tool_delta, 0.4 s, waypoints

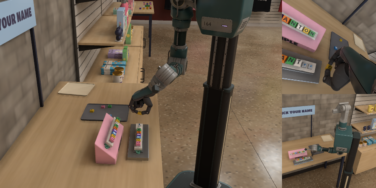R 6 613 1155, -1 100 1, -96 -1 29, 5, tips 19 32 107, 18 60 109, 7 45 63, -10 43 56, -22 42 51. Base. Camera 678, 1 41 91, 100 -2 0

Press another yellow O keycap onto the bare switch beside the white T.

R562485515501500468495t502523485i505479485m500500500r500500500l501499500 B500500500
